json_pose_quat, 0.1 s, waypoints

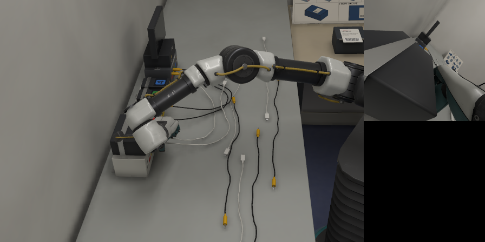R 397 -610 901, -30 -11 -95, -83 -47 31, 7, tips 18 31 106, 18 63 108, 6 43 73, -10 41 65, -21 39 60. Base. Camera 1172 141 1815, -60 -52 -62, -60 79 -8
{"arm": {"position": [0.397, -0.610, 0.901], "rotation": [0.125, 0.850, -0.501, -0.103], "gripper": 0.007, "thumb": [0.018, 0.031, 0.106], "index": [0.018, 0.063, 0.108], "middle": [0.006, 0.043, 0.073], "ring": [-0.010, 0.041, 0.065], "little": [-0.021, 0.039, 0.060]}, "base": [0.000, 0.000, 0.000]}

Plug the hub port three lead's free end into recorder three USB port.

{"arm": {"position": [0.391, -0.599, 0.925], "rotation": [0.123, 0.850, -0.502, -0.100], "gripper": 0.008, "middle": [0.006, 0.043, 0.074], "ring": [-0.010, 0.040, 0.066]}, "base": [-0.001, 0.000, 0.000]}
